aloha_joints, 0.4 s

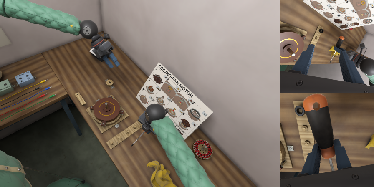R joints 72 33 -93 107 -107 78 63, 675 -17 960, -1 7 -100, 22 -97 -7, 26. L joints 93 75 -105 116 -66 41 46, 694 325 1139, 25 -65 -71, 25 -67 70, 50. Torso joints 843. Base. Camera 370 -218 1801, 41 40 -82, 79 -60 10
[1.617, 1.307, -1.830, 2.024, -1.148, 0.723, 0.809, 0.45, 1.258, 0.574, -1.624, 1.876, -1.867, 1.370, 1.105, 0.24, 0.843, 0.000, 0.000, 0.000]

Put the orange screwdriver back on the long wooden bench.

[1.616, 1.308, -1.830, 2.023, -1.147, 0.723, 0.808, 0.45, 1.214, 0.569, -1.654, 1.833, -1.943, 1.390, 1.272, 0.00, 0.843, 0.000, 0.000, 0.001]
